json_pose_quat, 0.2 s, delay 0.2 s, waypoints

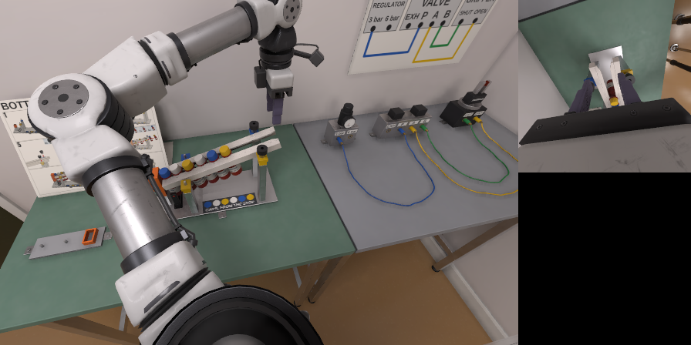R 722 -156 289, 0 -1 -100, -100 0 0, 47. Base. Camera 246 -17 626, 64 -14 -75, -21 -98 0
{"arm": {"position": [0.722, -0.156, 0.289], "rotation": [0.004, 0.706, -0.708, 0.002], "gripper": 0.047}, "base": [0.000, 0.000, 0.000]}

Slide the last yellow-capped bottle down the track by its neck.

{"arm": {"position": [0.723, -0.163, 0.308], "rotation": [0.002, 0.709, -0.705, 0.000], "gripper": 0.081}}
